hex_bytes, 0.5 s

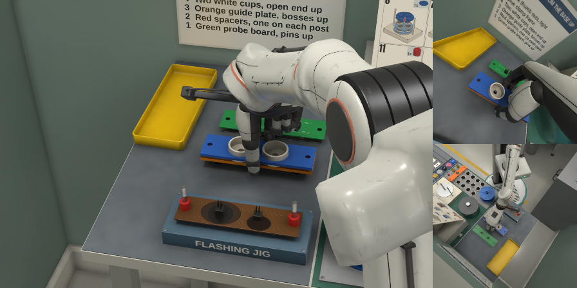R 53 863 1025, 0 100 -1, 22 1 97, 53, tips 22 28 177, 33 102 178, 9 102 178, -15 61 79, -31 59 72. Base. Camera 892, -2 63 77, 100 3 0

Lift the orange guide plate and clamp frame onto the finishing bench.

8008008008008008007FC7F87308168078A480B8038AF81280B7D68517FF7E4857800800800
